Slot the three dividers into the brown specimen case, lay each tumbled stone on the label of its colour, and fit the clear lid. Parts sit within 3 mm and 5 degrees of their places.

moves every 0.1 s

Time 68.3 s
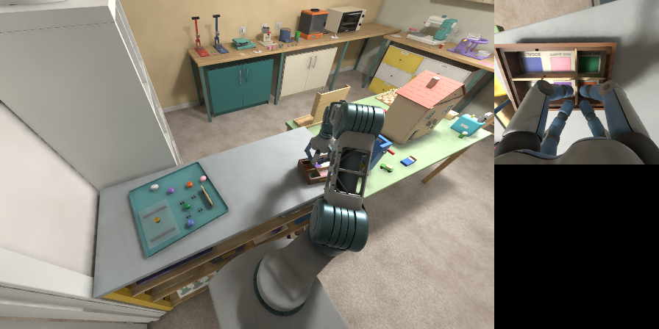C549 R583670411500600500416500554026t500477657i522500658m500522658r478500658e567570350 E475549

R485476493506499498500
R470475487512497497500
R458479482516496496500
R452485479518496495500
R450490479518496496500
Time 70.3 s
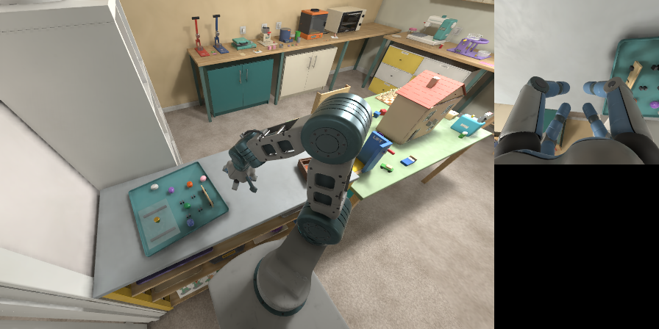C549 R485657373491593535405481525041t500470657i530500658m500530658r471500658e533549317 E475549

R451512483486496497500
R451514483485496495500
R452517483485497495500
R455520484485497495500
R465520488488498496500
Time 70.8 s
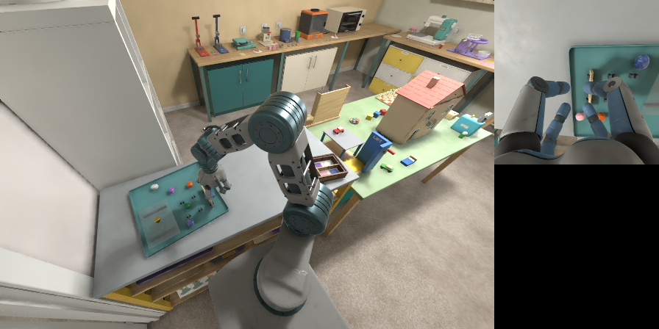C549 R460666363498600508402496522041t500470657i530500658m500530658r471500658e509555330 E475549

R479518493492498498500
R491514497496499500500e489510508
R497509499e497506503
R499505499e499505501
Re500502500
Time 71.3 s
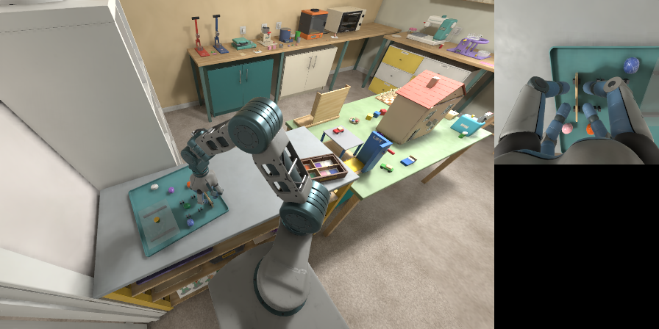C549 R454673361500600500402500520041t500470657i530500658m500530658r471500658e501561334 E475549

hold
hold
hold
R501506500t500504500i494500500m500495500r505500500
R501512500
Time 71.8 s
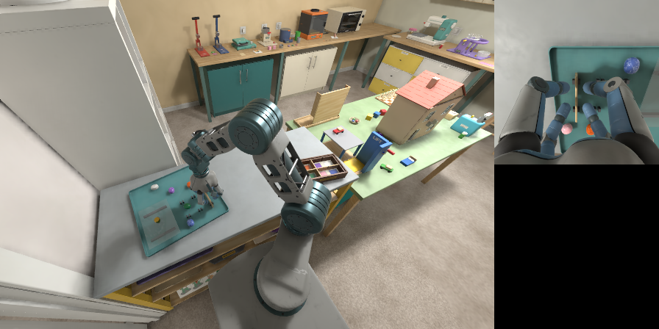C549 R454674361500600500402500520039t500471657i529500658m500529658r471500658e501561334 E475549

R501515500t500504500m500495500r505500500
R500515500t500504500i494500500m500495500r505500500
R500511500t500504500i494500500m500495500r505500500
R500506500t500504500i494500500m500495500r505500500
R501502500t500505500i494500500m500494500r505500500
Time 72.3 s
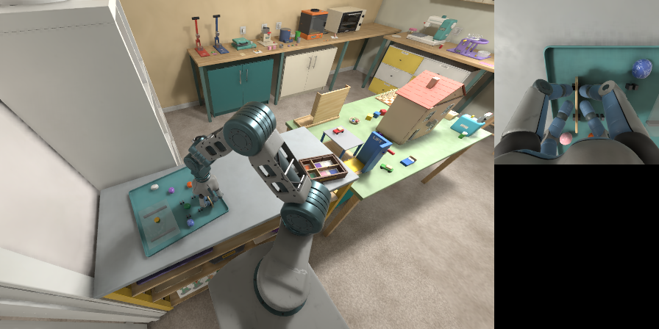C549 R454680361500600500402500520025t500478657i520500658m500521658r479500658e498564336 E475549

Rt500505500i494500500m500495500r505500500
Rt500505500i494500500m500494500r505500500
Rt500505500i494500500m500494500r505500500
Rt500505500i499500499m500494500r506500500
Rt500501500i497500498m500498499r502500499
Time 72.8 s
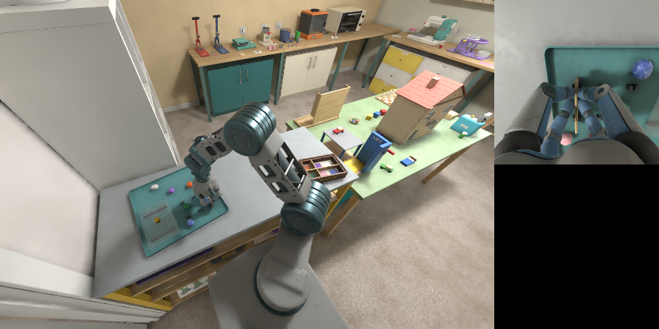C549 R454681361500600500402500520011t500484658i514500659m500514658r484500658e498564336 E475549

Rt500506497i487500493m500489494r512500494
Rt500512493i476500487m500479487r521500487
Rt500516490i471500482m500473482r527500482
Ri473500483m500475484
Rm500476484
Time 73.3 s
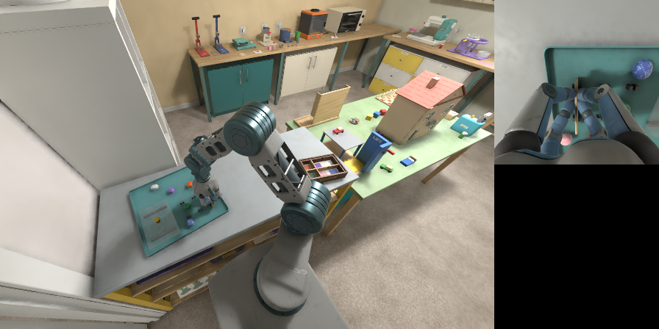C549 R454681361500600500402500520006t500486656i512500657m500512657r487500657e498564336 E475549

Ri474500483r525500484
hold
R500497500
R500493500
R500485500
R501476501500501500500
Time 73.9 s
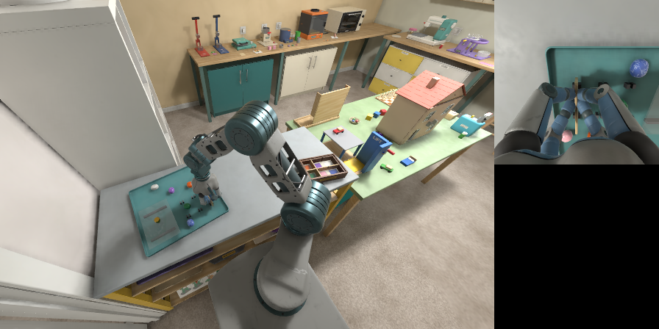C549 R454677361500600500402500521006t500486656i512500657m500512657r487500657e500562335 E475549

R506465502502504500500
R514457505504509501500t500512493i477500485m500478486r523500485
R528464509508519504500t500511494i479500487m500481488r520500487
R542477514511528506500t500512493i476500485m500478486r523500486
R548487516513533508500t500514492i474500483m500476484r525500484
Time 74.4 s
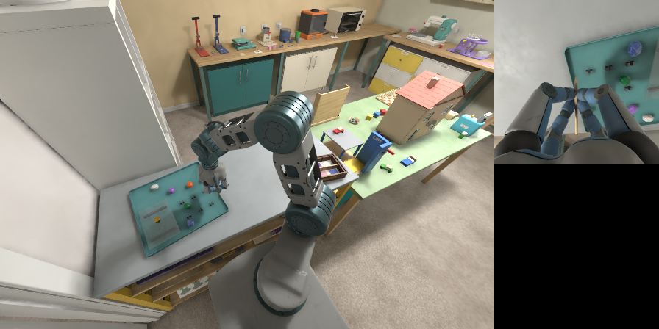C549 R465660365496599512411491545007t500486656i512500657m500512657r487500657e517553326 E475549

R549492517513533509500
R549495517512533511500
R550495517510533512500
R550496517508534512500
R550497518506534512500
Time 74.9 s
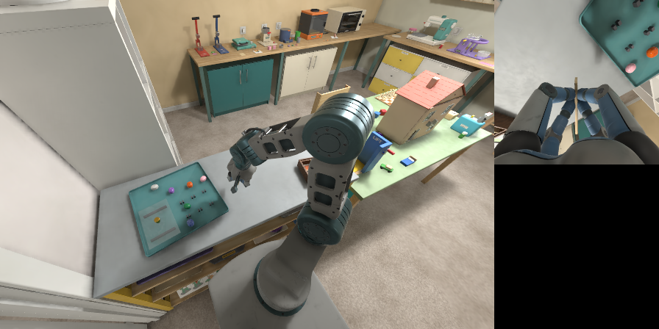C549 R492656375491593536459464584006t500486656i512500657m500512657r487500657e537548316 E475549

R550498518504535511500
R550499518502535511500
R549500518501535511500
R549500519501535511500e513503497
R549500518501535510500e512504498
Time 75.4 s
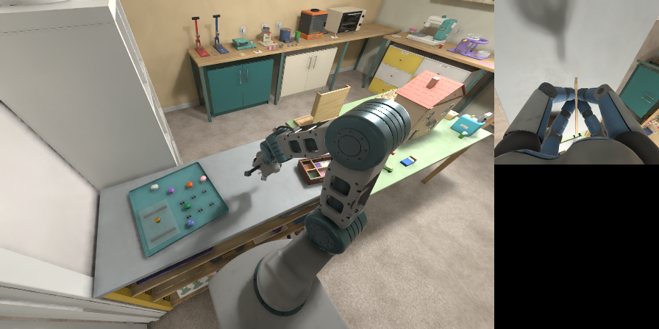C549 R519656385499590544526458587006t500486656i512500657m500512657r487500657e547548312 E475549

R549499518502535510500
R549499518503535511500
R549500519504535511500
R550500519504535511500
R550501519502534512500
